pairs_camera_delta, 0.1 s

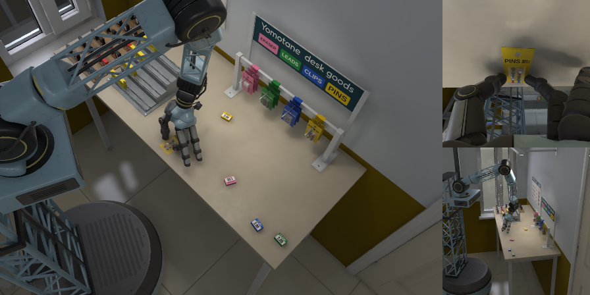R -185 -25 1421, -32 71 63, 67 64 -38, 36, tips 0 -32 175, 30 122 159, 0 27 177, -30 123 158. Base. Camera 2087, 4 -50 -86

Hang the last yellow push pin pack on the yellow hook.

position x=+1 y=+2 z=+3 rotation rx=-0.1 ry=+0.4 rz=-0.1 grip=+4 thumb thumb_x=+0 thumb_y=-1 thumb_z=+1 index index_x=+0 index_y=+2 index_z=-2 middle middle_x=+0 middle_y=+3 middle_z=+1 ring ring_x=+0 ring_y=+1 ring_z=+0 | base forward=+0 left=+0 turn_left=+0.0
